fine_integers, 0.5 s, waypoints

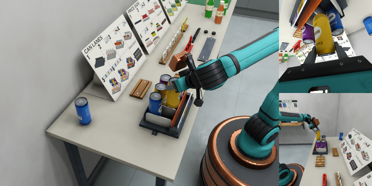R 566 94 218, 40 -60 -70, 83 55 0, 57. Camera 695 858 861, 2 -74 -67, -100 -2 -1
56644,9398,21769,11303,21095,-4757,5659

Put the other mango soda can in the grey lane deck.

55550,4808,19834,12659,20400,-5366,4671
